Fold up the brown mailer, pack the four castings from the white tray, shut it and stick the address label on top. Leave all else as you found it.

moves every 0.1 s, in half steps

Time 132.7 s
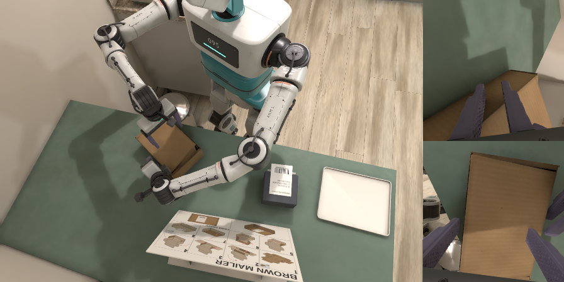C566 R433727354500600500428500430110e394664418 L413742333457567561453426548028e512680315

R500498500
hold
hold
hold
R500492500 L507478488497498499512
R503482501 L519454475495496498500
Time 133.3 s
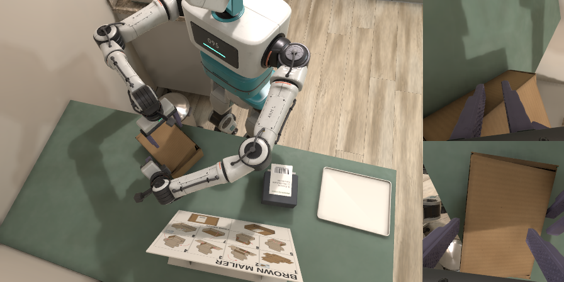C566 R433726354500600500428500430110e394663418 L414739331456568559452427549028e513679314

R504476503 L535444467490496498500e543452475
R503476501 L551446467488496497500e556444473
R502478499 L560450464488496494500e564446476
R502480499 L568454465488496493500
R500484500 L570458466485496492500
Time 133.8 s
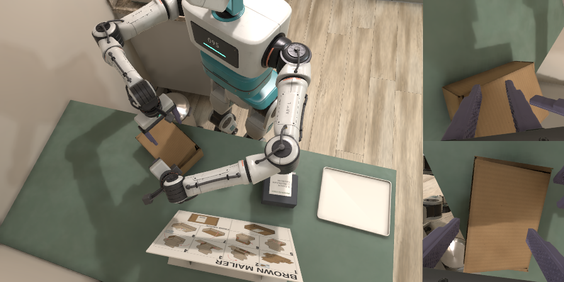C566 R434720354500600500428500430110e394660418 L429725322457576548447435555040e529665308

R500484500 L569460469487498491500
R500486500 L558466472489498492500
R500490500 L543476479493498495500
L523488489496500497500
hold
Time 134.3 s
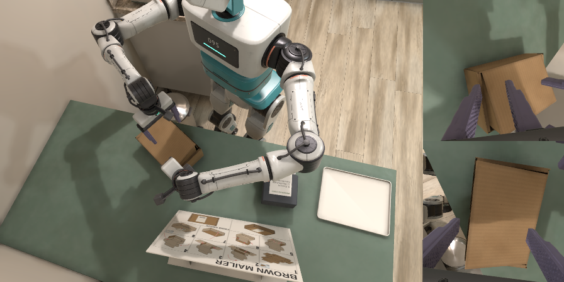C566 R434717354500600500428500430110e395659418 L441718316460582541443442558040e541658306

hold
hold
B500500501
B496500508
B490500521
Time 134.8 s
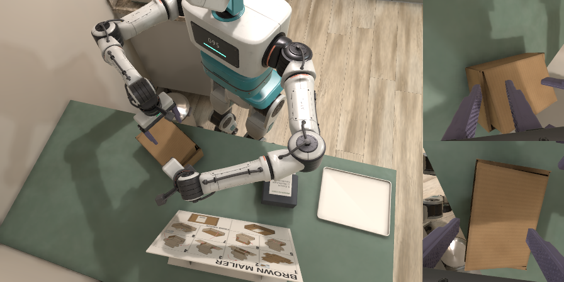C566 R436717354500600500429500429110e395659417 L444719316460582541442442557040e542658307

R503498501 B483500535
L504498500 B476499548
R504498500 L504498500 B471498559
R503498501500498500500 B468498566
B466498570
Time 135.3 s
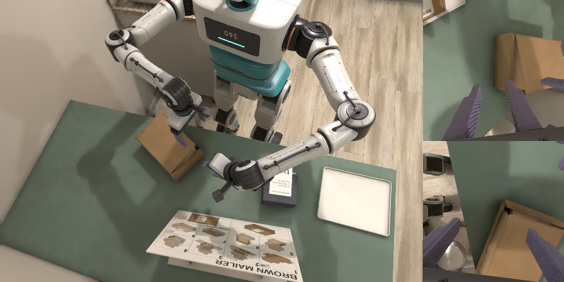C566 R463717352500600500447500415110e409659406 L479718317452582531431442544040e575658327

B465498571
R500500500 L500500500 B467498569
B469498564
B473498555
B479499545
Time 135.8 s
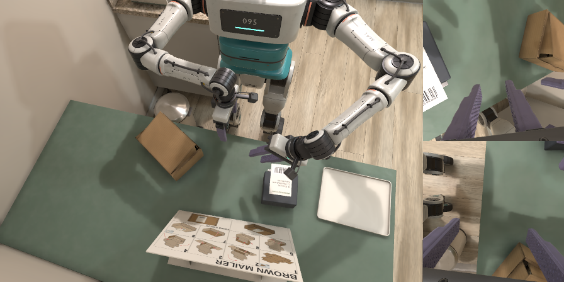C566 R494717358500600500469500405110e429659396 L518718327445582518423442526040e609658361

B485500532
R497502499 L497502499 B492500518
R497502499
R495502498 L495502498
hold
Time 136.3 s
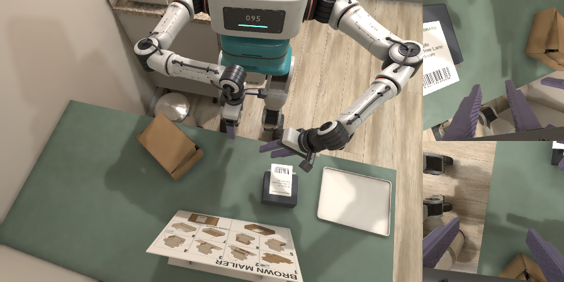C566 R499717359500600500473500404110e434659395 L524718329445582516421442522040e616658371

hold
hold
R472500493500508500460 L510506502481510493500
R445498487500518500460 L517512503460520486500
R433498486500522500460 L520512504451524481500
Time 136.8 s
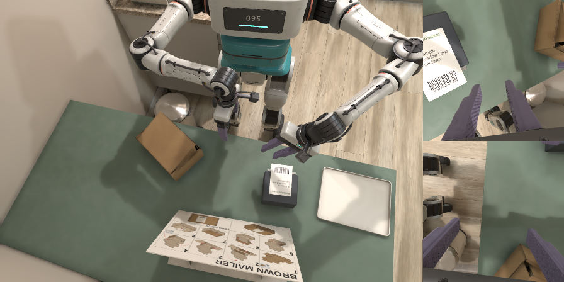C566 R491717357500600500465500406106e430659396 L527720330452587505421454540040e619656372

R432498484500522500500 L522512505451526481500
R431498482500522500460 L523512502449528482500
R430496483500522500460 L525512501448528480500e523478520
R430496483500522500460 L523510502448526480500e520480519
R430498483501522502460 L521510503449526482500e523486520
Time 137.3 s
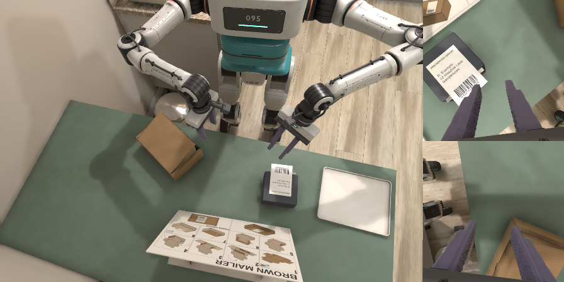C566 R472716352501600500446501416047e419660403 L534723331465589471431497573040e626651378

R432498484499522503467 L521510503451526481500e521496516
R433498486498520501500 L521508501450526480500
R435500489500518500500 L520508499448526480500
R438504492501516502500e478498519 L520510499448528480500
R445504496501512502500e477498522 L518510496449526482500
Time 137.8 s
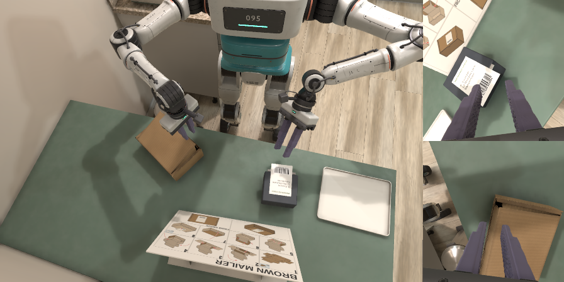C566 R454716349500600500432500427024e411660409 L539726331468573439455545577040e631653381

R450506502500510500500e477500522 L516510492449526482500
R452510507500508500500 L514512491448528480500
R455510508498506501500 L514512491447528481500e527564520
R460510513e486504511 L514514498447526483500e531568527
R464512517 L518514505447526483500e532568538
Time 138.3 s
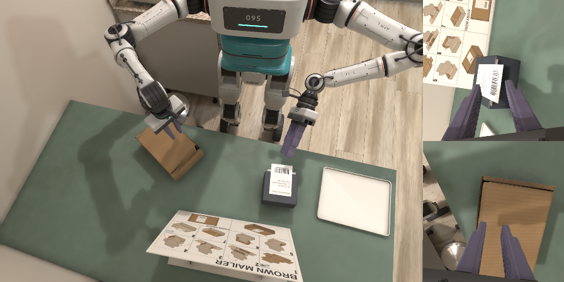C566 R442719352500600500428500431024e405661416 L543730330460544420484583553040e638668386

R464514517500500500500 L517514507447528481500e535560545
R464516517 L515514508449526482500e529548542
R473524513 L510510506460520486500
R482538509 L504508505473514491500
R491550504 L503504501487508495500
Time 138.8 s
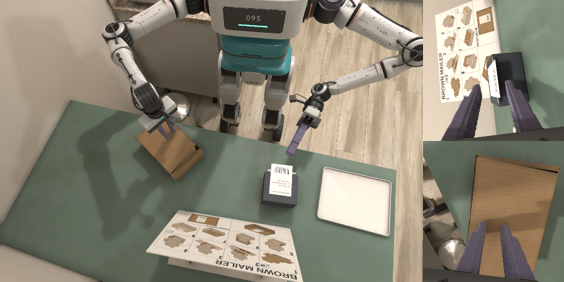C566 R435725355500600500428500431024e400665422 L547733332449520416503598522040e644679394

R498556501
R498556501
R498554501
R497534499
hold
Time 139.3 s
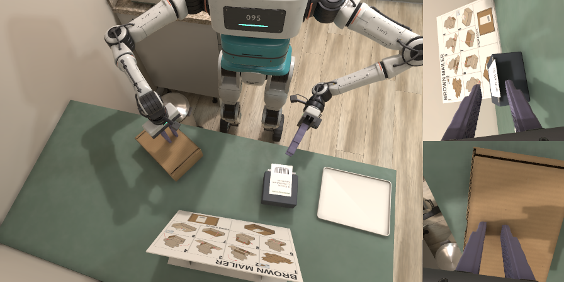C566 R435737356500600500428500431025e400670422 L547733332448519417503598520040e644679395

hold
hold
hold
L497500499
L495500498
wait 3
